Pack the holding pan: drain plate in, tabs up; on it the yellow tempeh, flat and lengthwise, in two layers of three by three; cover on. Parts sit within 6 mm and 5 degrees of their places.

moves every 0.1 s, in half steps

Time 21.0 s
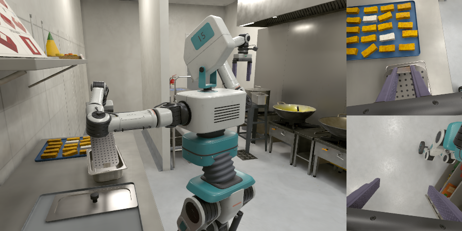C514 R616539634500600500418500443128e565496585 L405598554483589542593500537032e434562457

L500580504
L500576502494500498500
L498564506486500495500
L495560512477500492500
L495564514471500488500
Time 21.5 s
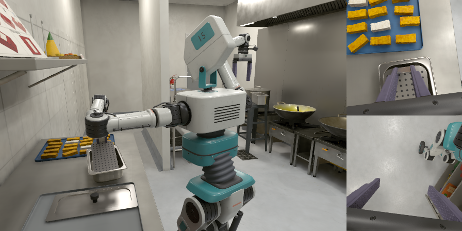C514 R616539634500600500418500443128e565496585 L404616556487593534593500537032e432564461

L499570508469500486500e465518571
L502572498467500488500
L502570494471500490500
L502568494473500490500
L502550496479500491500
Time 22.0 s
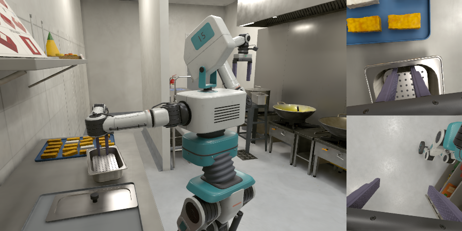C514 R616539634500600500418500443128e565496585 L404636556499600504593500537032e425570480

L502530498488500495500
L502514498496500498500
L500504498500500500514
L500500500
hold
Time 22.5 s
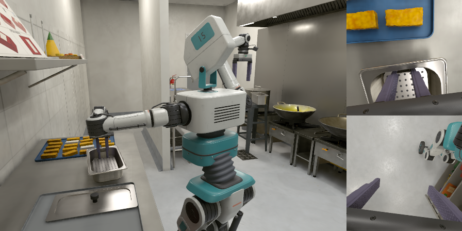C514 R616539634500600500418500443128e565496585 L404639556500600500593500537039e425571484

hold
hold
hold
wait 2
L500458500
L498418502500500500495
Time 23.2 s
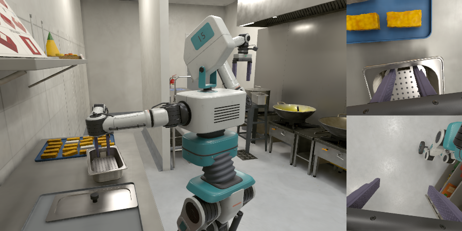C514 R616539634500600500418500443128e565496585 L404633556500600500593500537046e425570483

L498410504500494500500
L499428508500488500500
L497460518500476500500
L494490527498466500500
L492504529498462500500
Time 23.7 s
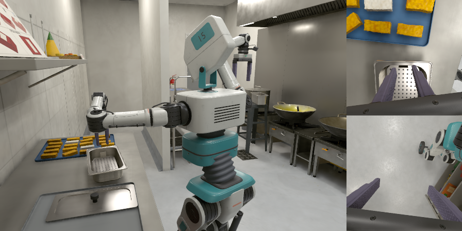C514 R616539634500600500418500443128e565496585 L403621560500600500583500555041e424567489

L492506529500460500500
L494506527500460500500
L494506529500462500500
L492504529500462500500e498492528
L494504529500462502500e500494524
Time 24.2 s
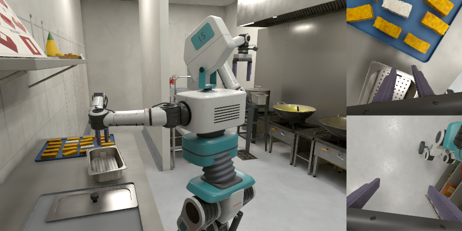C514 R616539634500600500418500443128e566496585 L401622568501600499557500582041e423567497

L494504529500462502500
L494506527500462500500
L492504529502462500500
L492504529502462500500
L494504529500462500500
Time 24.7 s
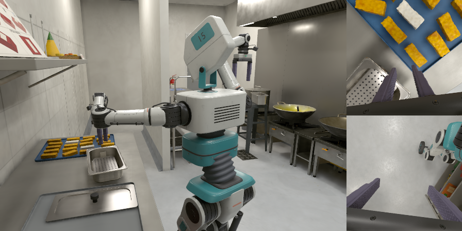C514 R616539634500600500418500443128e566496585 L400623576501600500524500597041e423568505

L494504529500462502500
L494504529500460502500
L494504529500460500500
L494504529500462500500
L492504527500464500500
